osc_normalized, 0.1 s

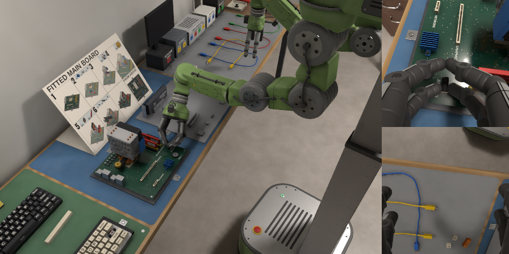R 478 -237 160, 0 0 -100, -34 94 0, 126, tips 18 -74 147, 18 74 147, -18 74 147, -18 -74 147. L 456 360 45, -22 67 -71, 95 32 1, 0, tips 18 6 146, 18 -7 146, -18 -12 146, -18 11 147. Base. Camera -148 957 930, 46 -56 -69, -78 -63 -2

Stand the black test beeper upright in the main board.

[0.000, 0.000, 0.000, 0.000, 0.000, 0.000, -1.00, 0.000, 0.000, 0.000, 0.000, 0.000, 0.000, 0.000, 0.000, 0.000, 0.000, 0.000, 0.000, 0.000, 0.000, 0.000, 0.000, 0.000, 0.000, 1.00, 0.000, 0.026, -0.001, 0.000, -0.021, 0.006, 0.000, -0.014, 0.005, 0.000, 0.025, 0.001, 0.000, 0.000, 0.000]
